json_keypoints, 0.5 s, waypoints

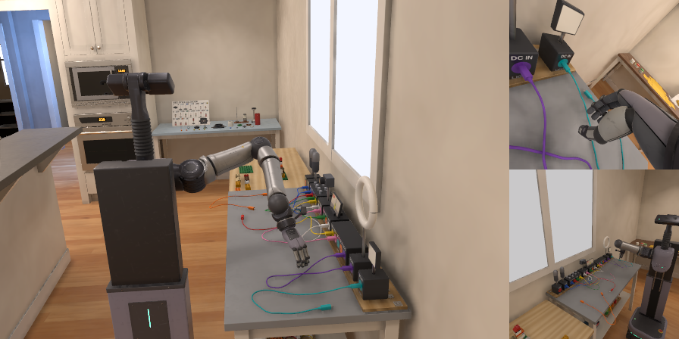R -179 -526 900, 5 -18 -98, -97 -25 -1, 22, tips 13 22 105, 18 56 105, 3 56 106, -10 57 102. Base. Camera -1361 -337 1582, 96 -4 -29, -5 -100 -4
{"arm": {"points": [-185.5, -505.1, 1017.5, -159.2, -521.2, 899.7, -199.4, -531.5, 899.4], "thumb": [12.6, 22.0, 104.8], "index": [17.9, 56.1, 104.9], "middle": [3.3, 56.1, 105.6], "ring": [-10.3, 56.7, 102.1]}, "base": [0.0, 0.0, 0.000]}

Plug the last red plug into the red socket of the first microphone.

{"arm": {"points": [6.5, -494.9, 1013.7, 33.8, -509.3, 895.9, -6.0, -522.5, 895.7], "thumb": [12.5, 21.9, 104.4], "index": [17.9, 56.2, 104.9], "middle": [3.3, 56.9, 105.6], "ring": [-10.3, 56.1, 102.3]}, "base": [-0.2, 0.0, 0.000]}
